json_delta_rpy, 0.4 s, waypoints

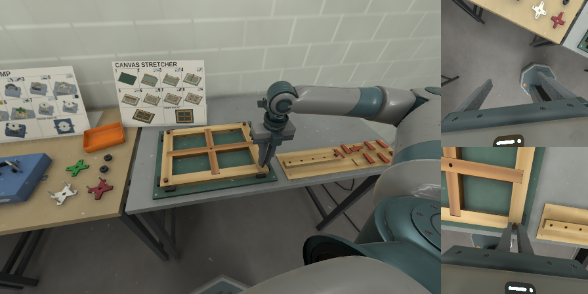R 433 -354 61, -1 1 -100, -26 -97 0, 15. L 340 433 302, 0 -1 -100, 28 -96 0, 128. Base. Head -25 46. Camera 127 -34 565, 63 -29 -72, -42 -91 0

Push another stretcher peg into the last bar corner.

{"right": {"position": {"x": 0.0, "y": 1.0, "z": -7.2}, "rotation": {"roll": 0.0, "pitch": -0.1, "yaw": 0.0}, "grip": 0.08}, "left": {"position": {"x": -0.2, "y": 0.1, "z": 0.0}}, "base": {"forward": -0.1, "left": 0.1, "turn_left": 0.0}}
